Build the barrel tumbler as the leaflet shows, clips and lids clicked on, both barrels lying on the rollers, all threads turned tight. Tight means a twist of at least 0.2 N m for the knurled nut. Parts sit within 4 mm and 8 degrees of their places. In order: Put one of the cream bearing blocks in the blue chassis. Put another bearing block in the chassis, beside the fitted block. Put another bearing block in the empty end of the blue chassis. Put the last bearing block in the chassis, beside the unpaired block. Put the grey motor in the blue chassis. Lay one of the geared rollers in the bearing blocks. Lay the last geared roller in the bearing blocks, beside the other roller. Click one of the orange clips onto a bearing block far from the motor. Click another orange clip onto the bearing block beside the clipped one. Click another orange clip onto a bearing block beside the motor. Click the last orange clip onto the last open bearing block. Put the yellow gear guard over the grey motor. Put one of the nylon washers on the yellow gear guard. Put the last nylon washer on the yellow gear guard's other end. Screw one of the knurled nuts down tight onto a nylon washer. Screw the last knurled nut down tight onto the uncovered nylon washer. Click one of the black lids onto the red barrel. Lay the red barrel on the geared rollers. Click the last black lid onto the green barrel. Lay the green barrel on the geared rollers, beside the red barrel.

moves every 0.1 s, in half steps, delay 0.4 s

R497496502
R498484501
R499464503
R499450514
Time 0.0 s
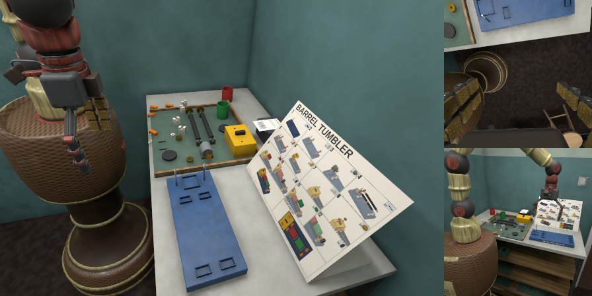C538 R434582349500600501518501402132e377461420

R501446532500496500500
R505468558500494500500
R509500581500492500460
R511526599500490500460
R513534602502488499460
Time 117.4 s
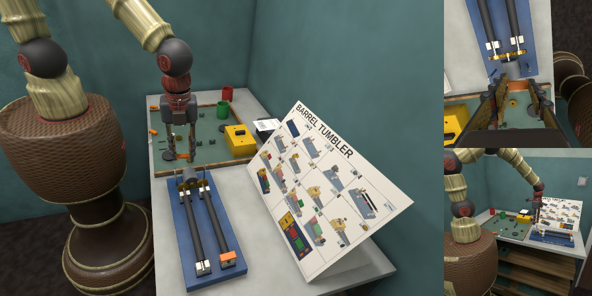C538 R475612379500600501401500483036e400487419

R529494389497494499500e542540437
R527496390497494499500e542546435
R527494390497494499500e541550433
R527496390497494499500e541556433
R527506395497492499500e540564431
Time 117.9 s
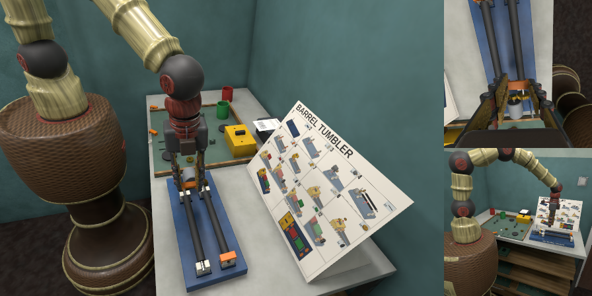C538 R483612350499600501403500477036e410495404

R524522404e538570435
R516544430498496497500e533568447
R509558457e526560461
R503554482497498499500e519546477
R500540496e515536486
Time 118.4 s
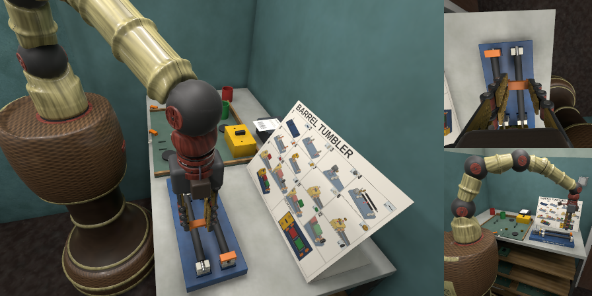C538 R491613321499600501404499471036e419509386

R499522503e509524492
R498508504499500498500
hold
hold
hold
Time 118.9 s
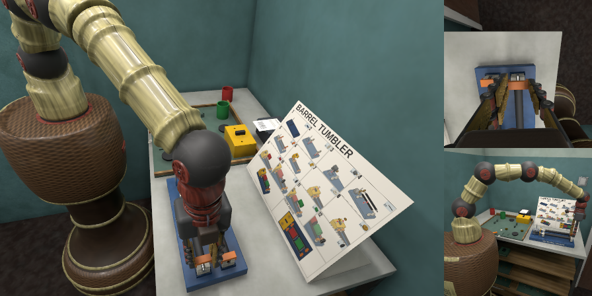C538 R493626312499600500405499469036e423519381

hold
R497496502
R496496505
hold
hold
hold
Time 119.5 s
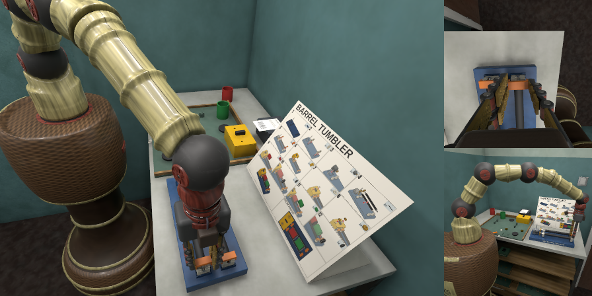C538 R493626312500600500405500469036e423518381

R497504502
R497512502
R497514502
R498510501
R497510502
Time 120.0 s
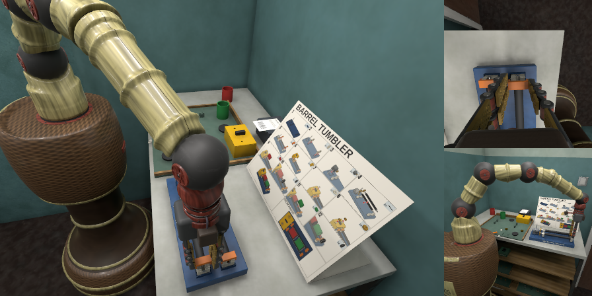C538 R493627313500600500405500469036e423518381

R498508504
R497504502
hold
hold
R497510502
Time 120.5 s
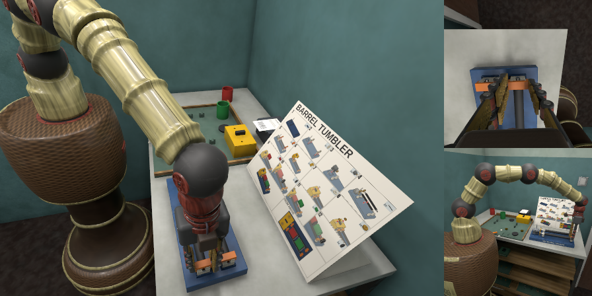C538 R493630313500600500405500469036e423520381

R495516503
R494522506
R494528506
hold
R493528504
hold
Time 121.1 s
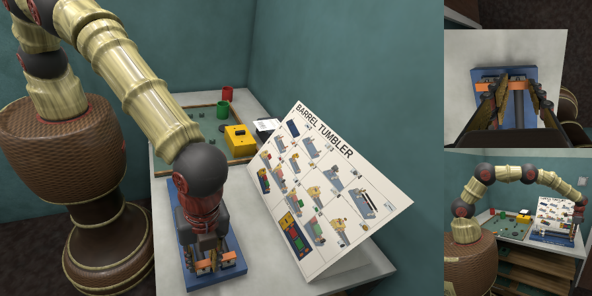C538 R493630313501600500405500469036e423520381

hold
R495520503
R495512503
R497504502
R497498502
R497492502
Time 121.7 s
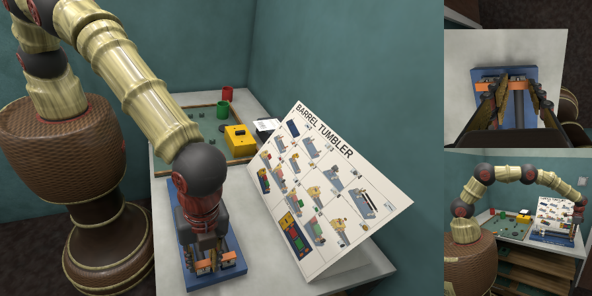C538 R493630313501600500405501469036e424521380

R497486502
hold
R497486502
hold
hold
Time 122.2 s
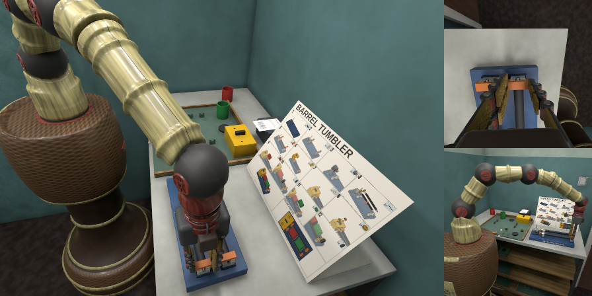C538 R493630313500600500405500469036e423520381

hold
R497502499
R497506499500500500510
R497506499500500500507
hold
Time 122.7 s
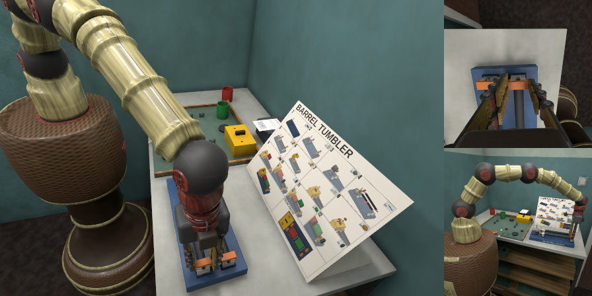C538 R493629313500600500405500469036e423519381

R497498502
hold
hold
hold
hold
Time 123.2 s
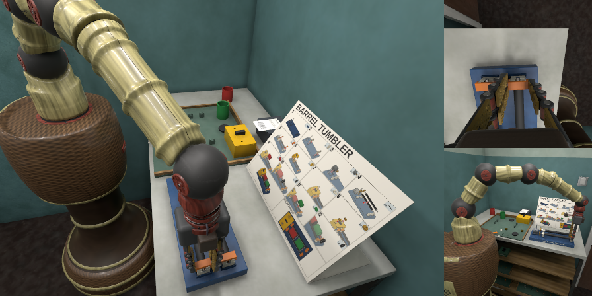C538 R493630313500600501405500469037e423520380

hold
R497474502
R496448505
R492426517500504500500
R482424539500508500500
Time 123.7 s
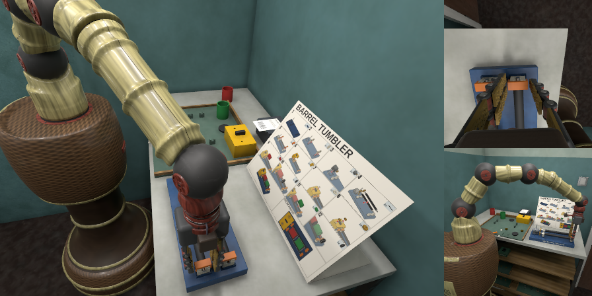C538 R493631313500600500405500469043e423520381

R469442568500512500500
R458464593500516500508
R452486606501518502500
R453494608501518502500
R453502608503520501500
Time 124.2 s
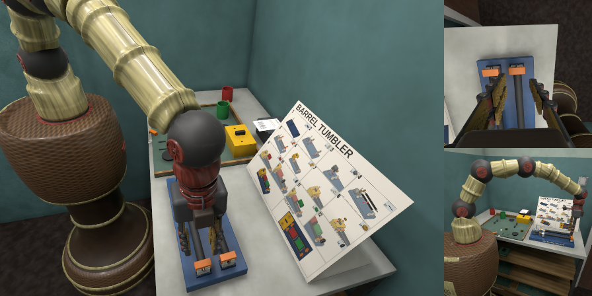C538 R490616320500600500403500474043e418507388

R453502608503520501500
R451500609503520501500
R451500609501520502500
R451500609500520500500
R453500608502518499500
